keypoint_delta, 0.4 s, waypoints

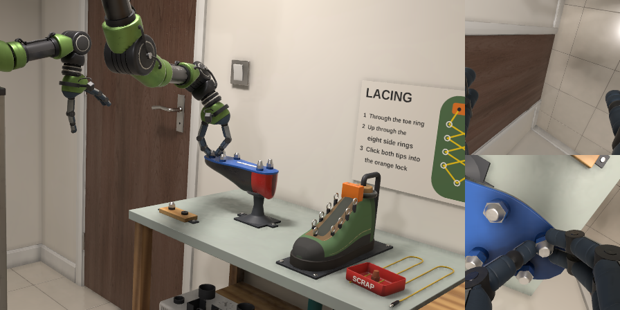R -40 326 1722, -1 100 1, -99 -1 17, 9, tips 0 -14 145, 12 12 145, -12 13 146. L -447 250 1819, 33 85 42, -53 53 -66, 126, tips 0 75 145, 12 -74 147, -12 -74 147. Base. Camera 1287, 1 19 98, 100 -6 0

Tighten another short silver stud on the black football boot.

R499501499478500487520500514t500507497i500498499m500494498 L500500500 B500500500
